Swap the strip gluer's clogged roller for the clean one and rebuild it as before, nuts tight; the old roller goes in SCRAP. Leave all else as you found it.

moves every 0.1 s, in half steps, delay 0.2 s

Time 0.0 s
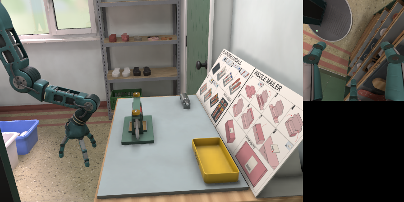C521 R417648495500600500600500500148t500416653i573542653m427542653e375564498

hold
R501496488499496494500t500506500i495497500m505497500
R504488470496488485500t500512500i490494500m510494500
R504476452493480479500i490494500m510494500
R503464444491476477500t500509500i491495500m509495500
R501450442487474476500t500506500i491495500m509495500
R503438440485472478500t500505500i491495500m509495500
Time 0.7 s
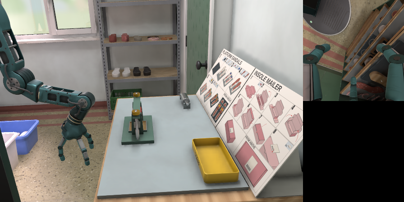C521 R418645488511599497599489510128t500427653i563536653m437536653e368565498

R510426439484472482500t500505500i491495500m509495500
R516418439482472484500t500507500i491495500m509495500
R525416441481472488500t500508500i490495500m509495500
R537416444483470490500t500508500i490494500m510494500
R551420450483470494500t500508500i490494500m510494500
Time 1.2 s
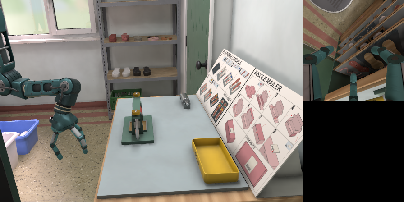C521 R421626472530595490590476536103t500437653i550529653m450529653e356566499

R562424455484470496500t500508500i490494500m510494500
R571426460486470500500t500508500i490494500m510494500
R575428465488470502500t500508500i489494500m511494500
R576430469487472504500t500511500i495497500m506497500
R580430474489472505500t500512500i495497500m505497500
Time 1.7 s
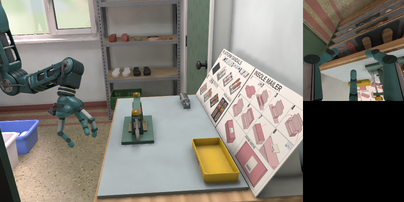C521 R436606460536592487575479562072t500449653i536521653m464521653e365566496

R581430478489470507500t500512500i497498500m503498500
R583430484491470511500t500505499i492495498m508495498
R583430494492470513500t500518494i475485489m525485489
R584432504494470515500t500504500i499500500m501500500
R581442516498470518500t500513496i489493495m511493495
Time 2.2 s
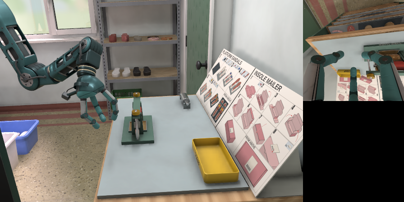C521 R457587454533594488557490582048t500463652i527515652m473515652e387559491

R575452527499472522500t500495503i513508505m487508505
R566464538501472524500
R557476543505474525500
R547486542507476525500
R538492535507478525500
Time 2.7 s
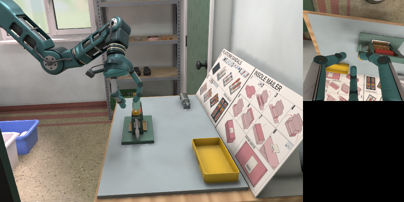C521 R476575460517598494534500594043t500469652i525515652m475515652e411545490

R523500523506484519500
R511510511505492511500
R501512504
R500506500
hold
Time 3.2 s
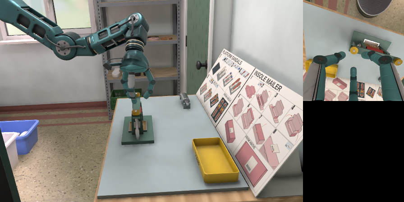C521 R483575467500600500521500598048t500468653i528516653m472516653e422533492

hold
hold
hold
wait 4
R496518500500514502500t500503499i496498499m504498499
R492538499498528502500t500510497i488493496m512493496
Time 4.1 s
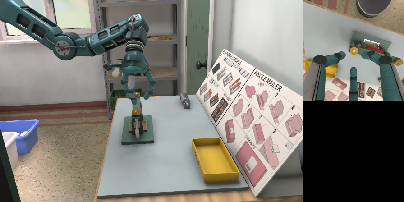C521 R483575467500600500521500598048t500468653i528516653m472516653e422533491

R490546499498530500500t500505499i495497499m505497499
R492544499500524500500t500499501i502501501m498501501
R494538499500514500500
R498530500500506500500
R500518502
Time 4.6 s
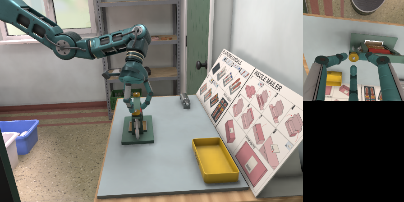C521 R481585467499600500540501592038t500472652i523513652m477513652e423532491

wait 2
R500500500
Rt500503500i497499500m503499500
Rt500506500i496497500m504497500
hold
Rt500506500i496497500m505497500
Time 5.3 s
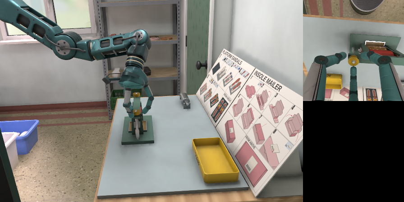C521 R481588467500600500541500591043t500470653i526515653m474515653e423532491

Rt500506500i496497500m504497500
Rt500505500i496497500m504497500
Rt500506500i495497500m505497500
Rt500501500i495497500m500500499
R500500500t500502499i498499499m503498499
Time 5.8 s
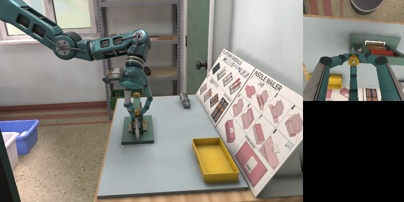C521 R481588467500600500541501591028t500479653i520511653m480512653e423532491

Rt500514493i484491491m518490490
R500500500500492500500t500524487i473484481m530483481
R500500500500458500500t500525486i472484480m530482480
R500498500500422500500
R500498500500400500500t500526485i471483479m530483479
R502498500500394500500t500528483i469482477m534480475
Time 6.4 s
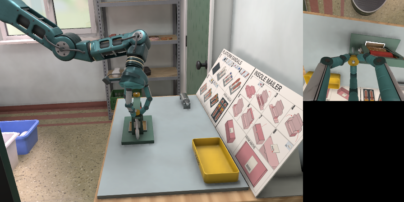C521 R481588467499600500530500595022t500481652i517510652m482510652e421535492

R502498502500394500500t500530481i467481473m537478470
R502498502500394500500t500531480i465480471m539477468
R500498504502394500500t500528483i468482476m536479472
R500498504500402500500t500531480i465480471m539477468
R500498504500438500500
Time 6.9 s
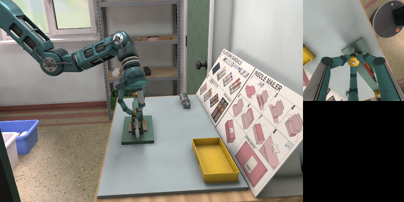C521 R481588466499600499443500582021t500483652i515509651m482511652e408547491

R498498504500476500500m539477468
Ri465480472m538477468
hold
Rt500524486i472484480m531481478
Rt500509496i490494495m512493495
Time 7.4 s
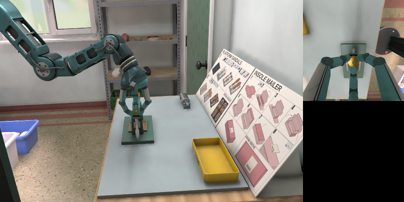C521 R481588466500600499412500547021t500483652i515509651m481511652e404550489

Rt500499500i501500500m500500501
Rt500499500m499500500
Rt500499500i501501500m499501500
R495500505502506500500t500499499i501501499m498501499
R495500505502512500500t500494499i504503499m496503499
R493502507500516500500t500487499i511506500m491505500
R493500507500516502500t500480499i516509501m487507500
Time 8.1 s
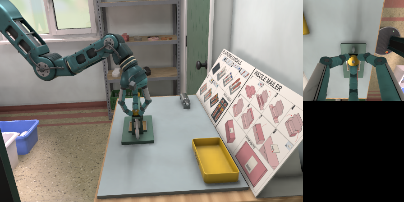C521 R481588467500600499413500548027t500479653i518510652m479512653e404550489

R491500507500516502500t500480500i517510501m485509500
R491500507500516500500t500483501i517510501m484509500
R489502509500516500500t500486501i515509501m485509500
R487500510500516500500i510506500m490506500
R486500514500514500500
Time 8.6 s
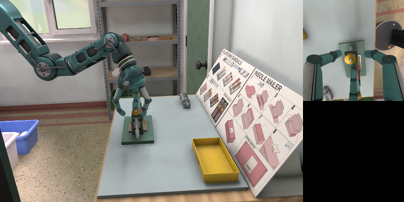C521 R479588469500600500420500560069t500455652i536521652m463521652e403551490

R486500518500514500500
R486498516
R488500513
R493500507
R496502503
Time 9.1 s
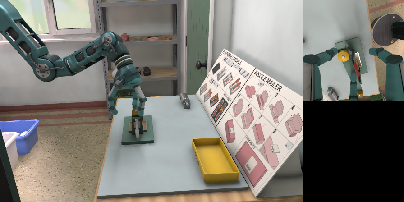C521 R475588472500600500428500570090t500446653i546527652m454527652e401552493

Rt500502500
Rt500503500
R500500504
R504500515t500504500
R507500525
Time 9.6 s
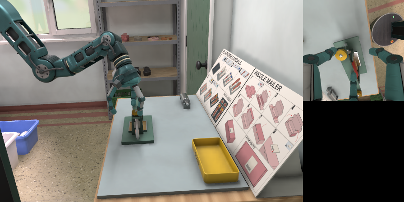C521 R474588473500600500428500569092t500444653i546527652m453527652e400553493

R502500534t500505499
R490500535t500507499
R476500531
R465500520t500509500
R459498505t500508500
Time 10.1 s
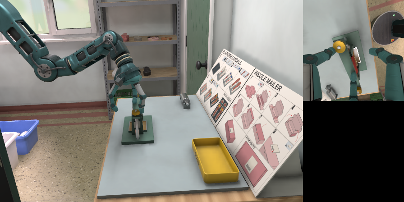C521 R475588479500600500428500569093t500442652i546527652m453527652e400553496

R461498489t500505500
R471500474t500499500
R486500466t500496500
R502500466
R514500469
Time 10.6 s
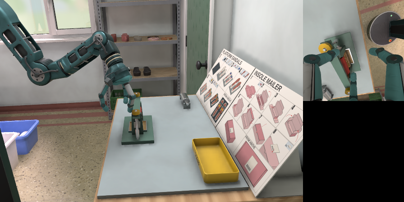C521 R466588478500600500428500569088t500450652i546527652m453527652e394557496

R525500477t500495501
R532500484t500494501
R537498496
R539500511t500494500
R531500526t500497500
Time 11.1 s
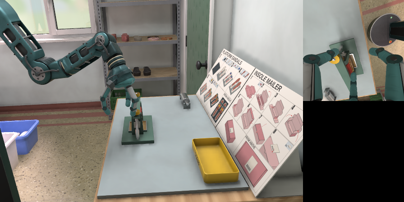C521 R470588472499600500429500570090t500447653i546527652m453527652e397555493

R520500537
R502498536t500501500
R488500533500500500500t500503500
R477500523t500504500
R468500516t500507500
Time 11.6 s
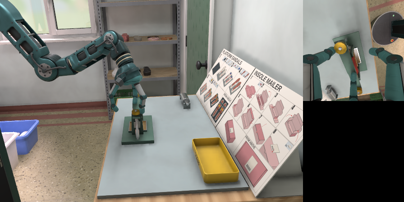C521 R475588478500600500428500569094t500441653i546527652m453527652e401553495

R461500503t500508500
R457500489t500508500
R461502471
R477500461
R499500462t500498500
